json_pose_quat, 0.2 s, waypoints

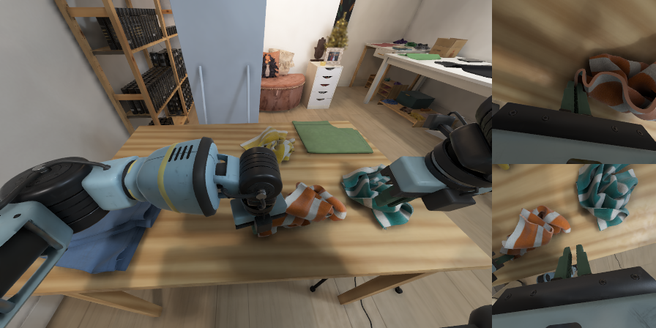R 389 -309 440, 25 -3 -97, -13 -99 0, 11. L 420 -56 308, 2 -4 -100, 16 -99 4, 3. Base. Head -6 43. Camera 226 -8 717, 73 -7 -68, -10 -100 0
{"right": {"position": [0.389, -0.309, 0.440], "rotation": [0.007, 0.989, -0.067, 0.129], "gripper": 0.011}, "left": {"position": [0.420, -0.056, 0.308], "rotation": [0.018, 0.997, 0.079, 0.011], "gripper": 0.003}, "base": [0.000, 0.000, 0.000], "head": [-0.099, 0.749]}

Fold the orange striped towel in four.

{"left": {"position": [0.429, -0.057, 0.335], "rotation": [0.006, 1.000, 0.001, 0.018], "gripper": 0.000}}
